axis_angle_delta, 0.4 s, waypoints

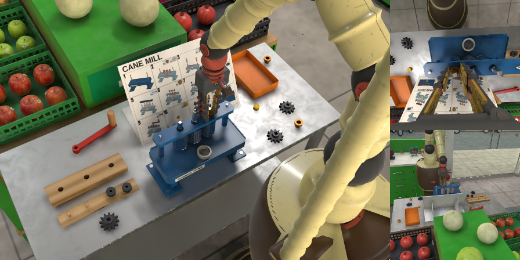R 483 59 218, 0 0 -100, 4 100 0, 30. Base. Camera -171 591 1233, 48 -36 -80, -56 -83 3

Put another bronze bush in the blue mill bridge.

position: 0.0 0.0 0.0; rotation: -0.36 0.41 -0.84 0.4; gripper: 4.4
base: 0.0 0.0 0.0
